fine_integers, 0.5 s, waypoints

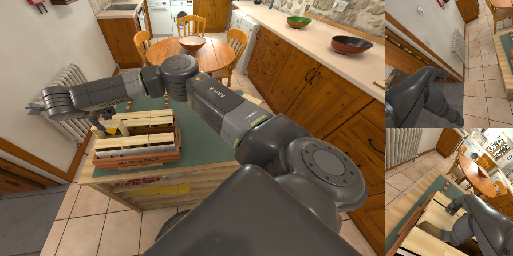R 563 6 188, 3 0 -100, 86 -51 2, 41, tips 15 18 124, 23 74 125, 6 74 125, -9 40 59, -20 38 57. L 460 429 530, 0 -1 -100, -100 0 0, 96, tips 15 12 123, 21 -106 124, 4 -106 125, -13 -107 122, -28 -104 102. Base. Head -38 50. Camera 55 -45 607, 50 -39 -77, -61 -79 0
56350,635,18832,27124,15549,321,4098,1532,1837,12445,2325,7425,12534,644,7445,12497,-947,4000,5891,-2009,3753,5668,45952,42919,52988,22170,-22165,8,9600,1503,1202,12308,2111,-10566,12424,401,-10619,12530,-1255,-10690,12154,-2815,-10436,10223,0,0,0,-6594,8762

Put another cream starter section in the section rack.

56479,1001,14644,27127,15583,331,2636,1658,3595,12134,2241,6553,12368,622,6658,12299,-961,4013,5871,-1944,3754,5713,45902,42999,52995,22171,-22173,15,9600,1501,1197,12309,2112,-10565,12424,401,-10619,12530,-1257,-10691,12154,-2816,-10436,10223,8,4,-3,-6622,8751
